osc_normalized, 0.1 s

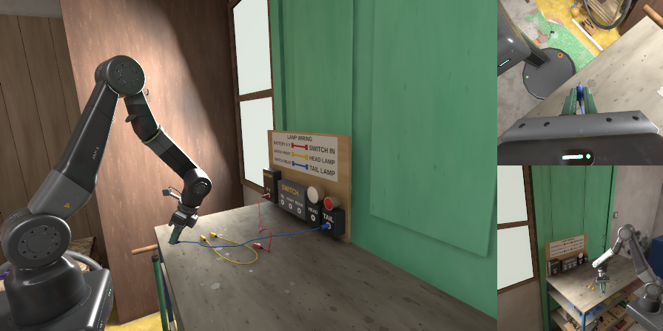R 362 184 39, -42 23 -88, 49 87 -1, 13. Base. Camera 354 -707 450, 31 93 -20, 94 -33 -7

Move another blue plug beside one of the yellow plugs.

[0.002, -0.001, -0.033, 0.000, 0.000, 0.000, 0.89, 0.000, 0.000, 0.000]
